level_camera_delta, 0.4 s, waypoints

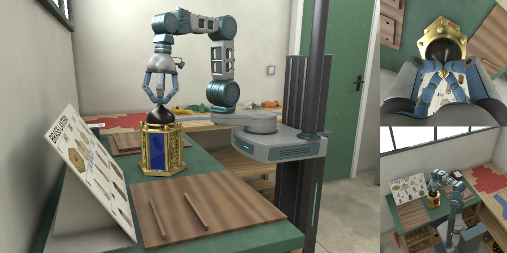R -108 134 955, -9 99 -11, 4 -11 -99, 16, tips 0 -18 155, 17 0 155, 0 17 155, -18 0 155. Base. Camera 394, 0 24 97, 100 1 0

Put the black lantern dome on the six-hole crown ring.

R500510500502500500486t500513493i476500485m500476485r523500486 B500500500
